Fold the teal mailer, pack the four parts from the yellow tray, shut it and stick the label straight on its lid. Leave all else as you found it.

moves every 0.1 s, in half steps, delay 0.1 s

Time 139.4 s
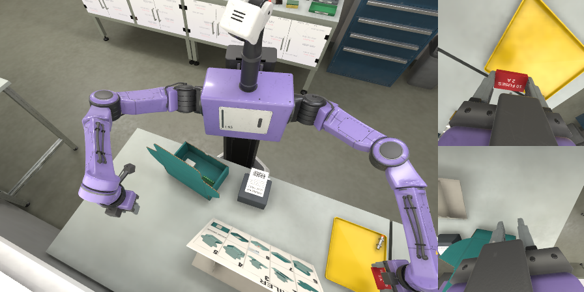C559 R422682302498600500401498514030e397643380 L630720256500600500498500600064e630652340

L481444582
L484458566
L489470549
L493482529
L495492514
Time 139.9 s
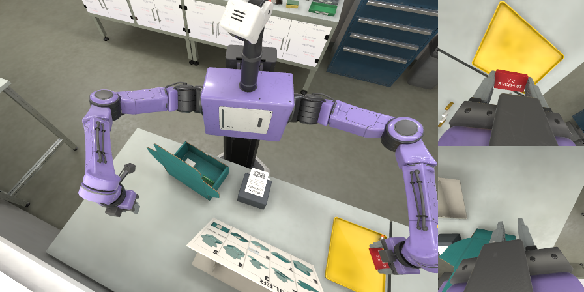C559 R422682302498600500401498514030e397643380 L627711268500600500498500600064e639648351

hold
hold
hold
B499500499
B495500493
B487500481
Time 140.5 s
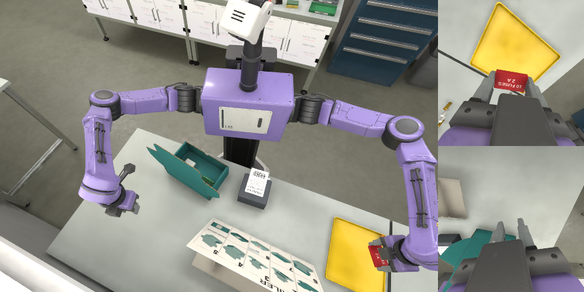C559 R422682302498600500401498514030e397643382 L627711269500600500498500600064e639648352

B477501467
R496498510 L498494506 B467501454
R496496510 L496494504 B460502445
L497496503499500499500 B454502436
R500498503 B450503430
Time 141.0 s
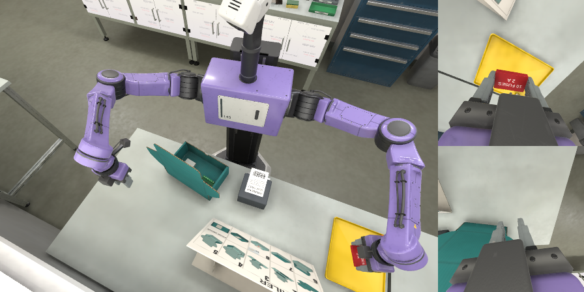C559 R407682336498600500405498530030e397643424 L604711270500600500514500599064e629648350

B448503427
R500498503 B448503426
B449503428
B453503433
B458502441
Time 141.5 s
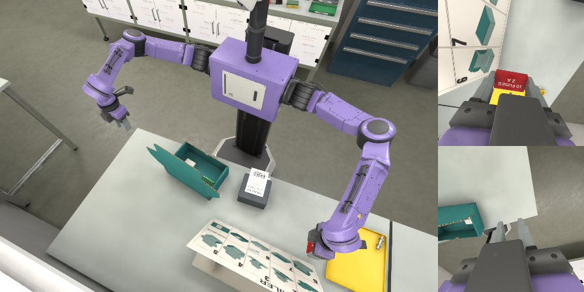C559 R397682392499600501415499552030e406643473 L572711280500600500538500593064e617648350

B466502453
B474501464
R500502494 L501502496 B484501477
R499502492 B493500491
L503504497
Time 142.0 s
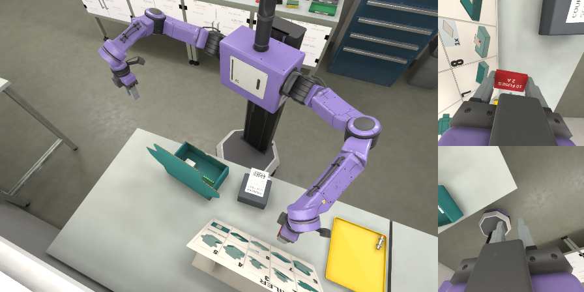C559 R399681430499600500425499566030e421643509 L552710290500600500553500585064e608648352

L503504497
hold
hold
hold
hold
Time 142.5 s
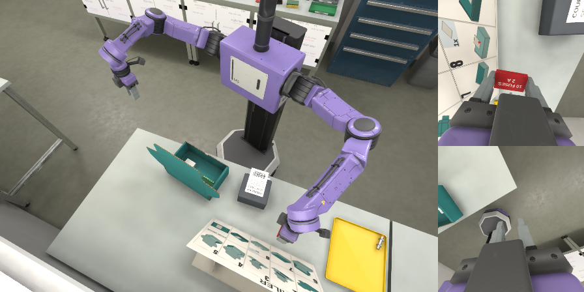C559 R399682429499600501425498566030e421643508 L553711290500600500553500585064e608648352

hold
hold
hold
hold
L484494518500490500500
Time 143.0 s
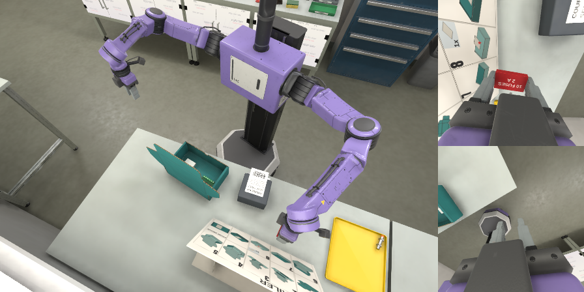C559 R398682429499600501425498566030e421643508 L553711290500600500553500585064e608648352

L465490536500480500500
L441482560500468500500
L425476578500458500500
L415472587500452500500
L412472593501450501500e475462504
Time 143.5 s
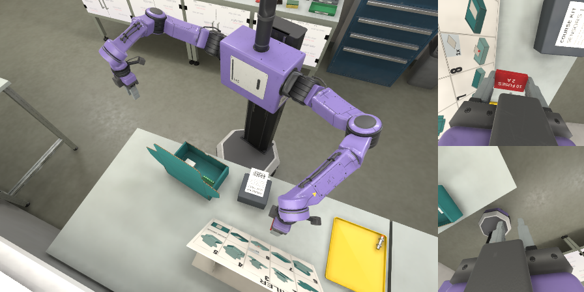C559 R398682429499600501425498566030e421643508 L543708299500600499536501593064e607643353

L412474593501450501500e468460503
L412474593501450501500e461458505
L412472593501450501500e451452507
L411472595500450500500e445450510
L409472593500448500500
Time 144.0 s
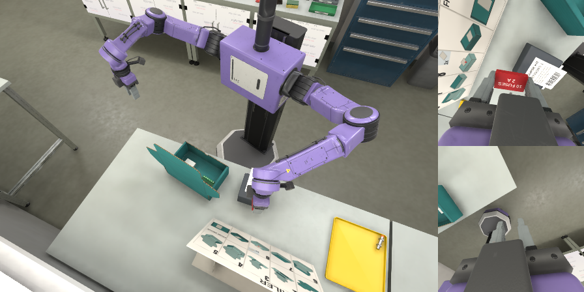C559 R398682429499600501425498566030e421643508 L527703316500600500505500600064e601636354

L409474593501448501500
L411472592501448501500
L412474593501450501500e426448526
L412472593501450501500e424452529
L411474592501450501500e421454534
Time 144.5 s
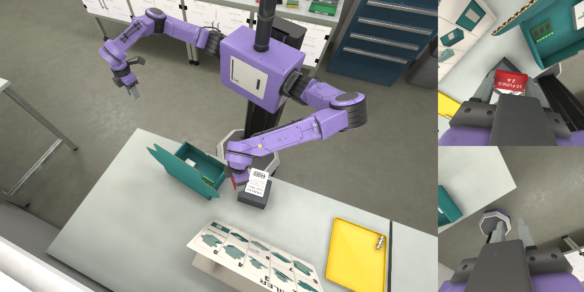C559 R398682429499600501425498566030e421643508 L507697336500600500466501594064e584623359

L412476590500450500500e419456540
L415486587500450500500e418462542
L424512577500448500500e423474536
L436544563500448503500
L449582548500450503500
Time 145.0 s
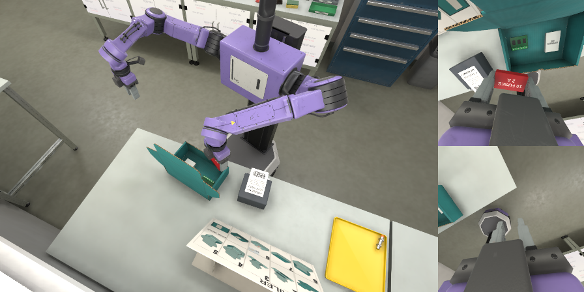C559 R398682429499600501425498566030e421643508 L490695354501600500436501576064e568616367

L461610535500454503500
L473630521501466501500e435534498
L482638514500478500500e441546488
L492632506499488501500
L499618501
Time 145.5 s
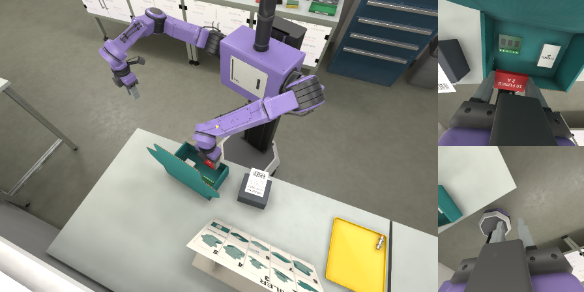C559 R398682429499600501425498566030e421643508 L483718360501600500418501557064e554622367

L501596499
L501576499
L501556499
L501542501
L500528500
